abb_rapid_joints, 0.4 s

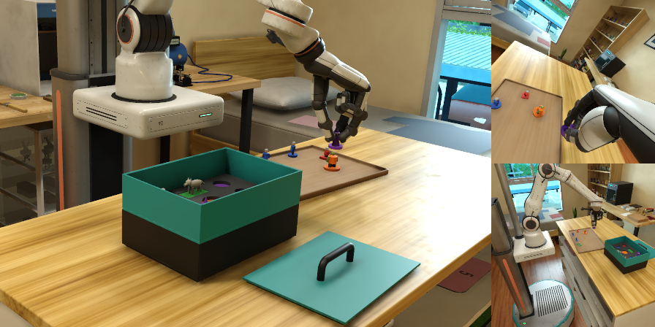R joints 5 20 111 -110 -53 88, 605 96 974, 3 4 -100, 48 88 5, 4, tips 21 53 176, 34 78 178, 9 79 178, -14 58 81, -31 59 73. Torso joints 559. Base. Camera 1324 -1031 1314, -62 72 -31, 74 67 6
MoveAbsJ [5.0,20.0,111.1,-110.4,-53.2,88.0], vmax, fine, tool0;
g_MoveTo 3.8;
Set_thumb [21.3,53.4,176.4];
Set_index [34.0,78.3,178.0];
Set_middle [8.9,78.7,177.9];
Set_ring [-14.3,58.2,80.9];
Set_little [-30.7,58.6,73.4];
Set_torso [558.6];
Set_base [0.0,0.0,0.0];

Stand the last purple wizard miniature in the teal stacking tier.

MoveAbsJ [15.6,20.3,107.3,-112.8,-63.5,88.8], vmax, fine, tool0;
g_MoveTo 0.0;
Set_thumb [22.1,60.9,174.2];
Set_index [33.4,73.9,176.3];
Set_middle [8.3,75.8,176.0];
Set_ring [-15.0,61.5,78.6];
Set_little [-30.6,59.5,71.7];
Set_base [0.0,-0.2,0.0];
